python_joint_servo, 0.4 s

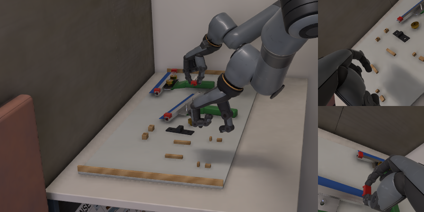R joints 71 74 -90 98 49 -55 87, 668 -339 79, 1 1 -100, 89 -45 0, 6, tips 15 31 123, 25 62 125, 6 45 64, -13 42 57. L joints 106 72 -126 134 36 -45 100, 513 119 101, -1 -1 -100, -98 18 1, 30, tips 18 -15 108, 27 -78 109, 6 -44 75, -13 -40 67. Torso joints 633. Camera 238 1329 650, 30 -88 -36, -95 -30 -5
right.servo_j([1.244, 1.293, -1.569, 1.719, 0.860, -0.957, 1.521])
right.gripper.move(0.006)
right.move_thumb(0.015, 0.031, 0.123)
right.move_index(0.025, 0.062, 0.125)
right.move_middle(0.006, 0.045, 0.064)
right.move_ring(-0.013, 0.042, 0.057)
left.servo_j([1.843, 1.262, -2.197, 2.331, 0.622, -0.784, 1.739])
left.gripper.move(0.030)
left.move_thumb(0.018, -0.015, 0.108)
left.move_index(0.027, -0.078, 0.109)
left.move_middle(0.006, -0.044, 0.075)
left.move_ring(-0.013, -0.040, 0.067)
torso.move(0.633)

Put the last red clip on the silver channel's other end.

right.servo_j([1.186, 1.333, -1.571, 1.694, 0.834, -0.900, 1.515])
right.gripper.move(0.000)
right.move_thumb(0.020, 0.044, 0.119)
right.move_index(0.024, 0.047, 0.119)
right.move_ring(-0.013, 0.043, 0.056)
left.servo_j([1.844, 1.263, -2.197, 2.332, 0.621, -0.784, 1.739])
left.gripper.move(0.029)
left.move_thumb(0.018, -0.014, 0.108)
left.move_index(0.027, -0.079, 0.109)
left.move_ring(-0.013, -0.041, 0.066)
